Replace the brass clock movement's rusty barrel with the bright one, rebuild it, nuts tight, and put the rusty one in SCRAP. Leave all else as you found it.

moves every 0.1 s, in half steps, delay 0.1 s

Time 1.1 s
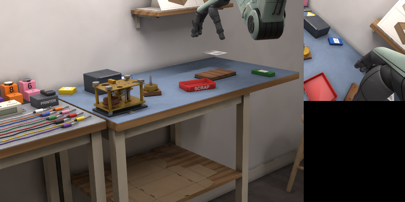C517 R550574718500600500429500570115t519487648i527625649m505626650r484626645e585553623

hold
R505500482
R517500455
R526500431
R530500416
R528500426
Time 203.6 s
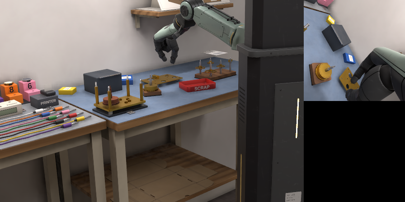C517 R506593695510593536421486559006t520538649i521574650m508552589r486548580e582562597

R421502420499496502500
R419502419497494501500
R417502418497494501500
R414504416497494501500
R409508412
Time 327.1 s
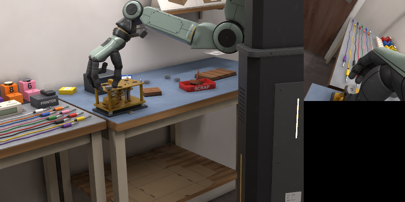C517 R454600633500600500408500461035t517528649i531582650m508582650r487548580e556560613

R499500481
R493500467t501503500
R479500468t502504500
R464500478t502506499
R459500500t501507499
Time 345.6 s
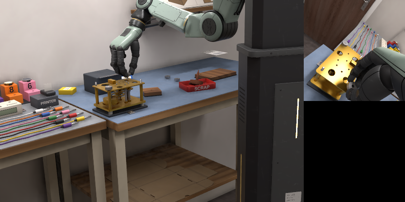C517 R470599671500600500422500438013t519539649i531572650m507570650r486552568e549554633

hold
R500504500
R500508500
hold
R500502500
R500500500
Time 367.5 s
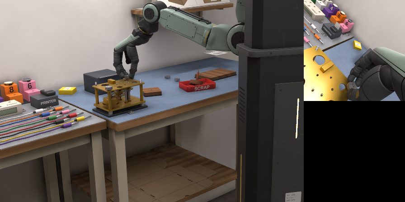C517 R470601671499600500423499563013t517540648i531572649m508573649r487552568e567562610

R502500501501560498500
R502500501500554500500
R504498502500532500500t510523492m499488495
hold
hold
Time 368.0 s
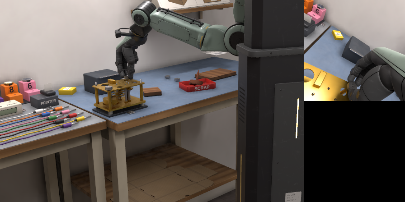C517 R470601670499600501454499589013t515541648i531572649m508574650r487552568e564561609

Rt512523492
R502500501498508499500
R498500499498534499500
R496500498498560499500i497488496m500494497
R496500498498572499500
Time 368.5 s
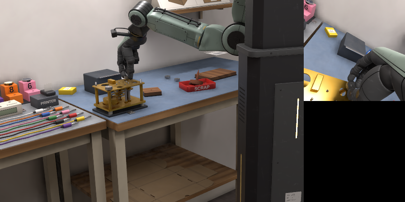C517 R470601671499600500470500595011t517541648i531573649m508569648r487552568e562561610

R496500500501576498500t512524492
R497500501501554498500
Rm499490496
R504500502
R504500502498502499500
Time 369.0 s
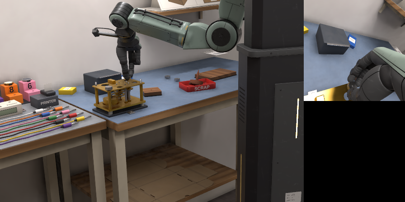C517 R469601670499600501513499599012t517541648i531571649m508573649r487552568e550558612

hold
R504500502500504500500
R504500502500532500500t512523491
R504502502498566499500
R504502502499560497500
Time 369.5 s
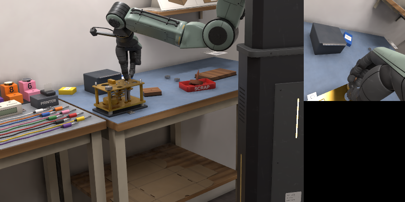C517 R469601670499600500529500596012t517541648i531571649m507573649r487552568e548558613

R504500502499528497500
hold
Rt515524491m500488495
Rt514522493i498491497m500489496
Rt506510498i499496499m500495499
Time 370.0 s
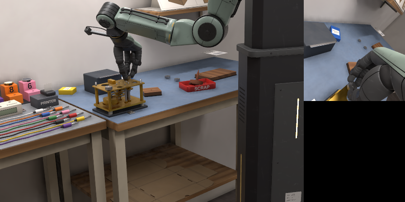C517 R469601671500600500546500589013t516540648i531571649m508573649r487552568e540555615

Rt499500500i499500500m499500500
Ri500501500m499501500
R503502499t501500500
R499502497i500501500m500502500
R499502497500500500500t501499500i500502500m500503500
Rt502494500i500506500m500506500r500499502
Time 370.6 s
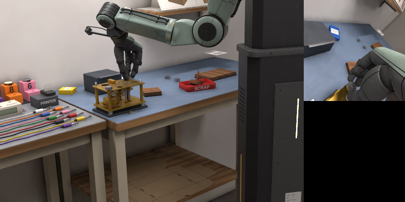C517 R469601671500600500547500588017t515538648i531573649m507575650r487552568e540555615

Rt503489500i499511500m501509500r500498506
R500486500t503491500r500497508
R500468500i500505500r500498508
R500460500500486500500r500499506
R502464501500464500500
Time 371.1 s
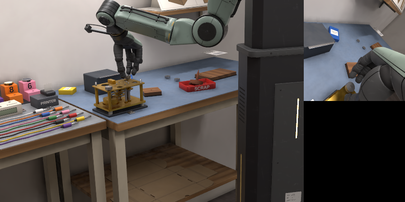C517 R469597670500600500547500588038t519528648i531585650m508584650r487549576e540554615

R514478521500448500500
R529496548500438500500r500500501
R543512571500436500500
R549522589500440500500
R549526593502446501500
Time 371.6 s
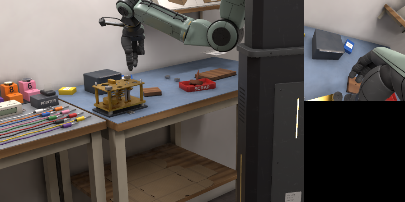C517 R475593680501600500500500600038t519527648i531585649m508584650r487548580e554559614

R550528591501452503500t500501500
R550528587501454503500
R548526583502456501500
R547524581502456501500
R545522575502458501500
